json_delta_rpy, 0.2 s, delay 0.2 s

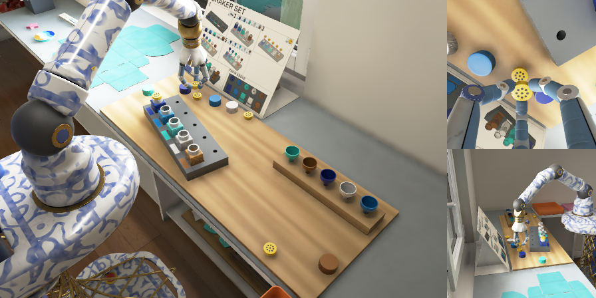R 595 222 73, 1 1 -100, -22 98 1, 24, tips 0 -18 146, 17 10 146, -18 11 146. Base. Camera -40 -661 798, 47 55 -69, 75 -66 -2

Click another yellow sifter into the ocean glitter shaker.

{"arm": {"position": {"x": -39.2, "y": -15.0, "z": 16.7}, "rotation": {"roll": -0.1, "pitch": 0.0, "yaw": -8.1}, "grip": 0.06, "middle": {"middle_x": 0.9, "middle_y": -0.9, "middle_z": -1.0}}}
